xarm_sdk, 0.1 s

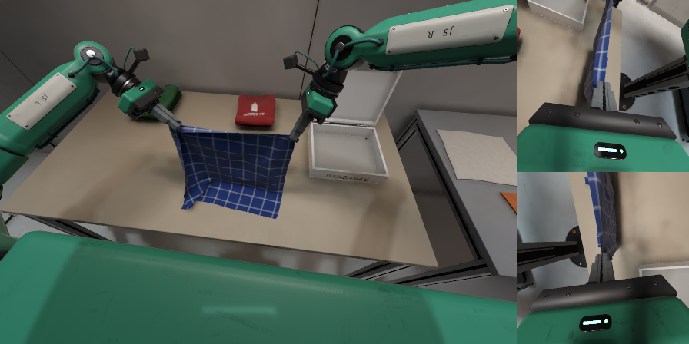R 514 -30 1097, -23 34 -91, 97 1 -24, 2. L 512 294 1094, -16 -74 -65, -97 1 23, 2. Base. Head 8 55. Camera 127 12 1471, 56 8 -82, 14 -99 0
right.set_servo_cartesian([514.3, -30.3, 1097.1, -165.5, -19.5, 85.6])
right.set_gripper_position(12)
left.set_servo_cartesian([512.5, 293.6, 1093.8, 160.8, -46.3, -76.6])
left.set_gripper_position(18)
base.move(0.0, 0.0, 0.0)
head.move(7.9, 55.0)

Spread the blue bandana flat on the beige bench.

right.set_servo_cartesian([539.4, -30.7, 1067.2, -163.6, -18.1, 85.0])
right.set_gripper_position(0)
left.set_servo_cartesian([536.4, 293.5, 1063.7, 157.5, -44.1, -73.3])
left.set_gripper_position(39)
